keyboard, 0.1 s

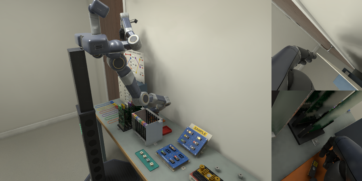R 109 826 1289, 3 99 11, -86 -3 51, 30, tips 16 16 107, 16 78 107, 6 44 74, -10 40 66, -21 39 60. L -101 201 1668, 0 100 0, 19 0 -98, 96, tips 15 12 123, 21 -106 124, 4 -106 125, -13 -107 122, -28 -104 102. Base. Camera 846, -2 39 92, 100 5 0

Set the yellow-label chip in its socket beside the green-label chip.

R> f1
